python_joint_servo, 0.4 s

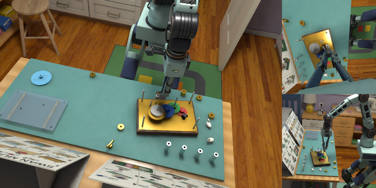R joints -17 17 -6 115 3 48 87, 439 89 138, -1 0 -100, -97 -23 0, 13. Torso joints 278. Base. Camera 980 57 772, -61 -7 -79, -22 97 9
arm.servo_j([-0.296, 0.297, -0.099, 2.010, 0.044, 0.842, 1.515])
arm.gripper.move(0.013)
torso.move(0.278)
base.move(0.000, 0.000, 0.000)

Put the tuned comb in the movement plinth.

arm.servo_j([-0.293, 0.329, -0.097, 2.030, 0.050, 0.785, 1.506])
arm.gripper.move(0.000)
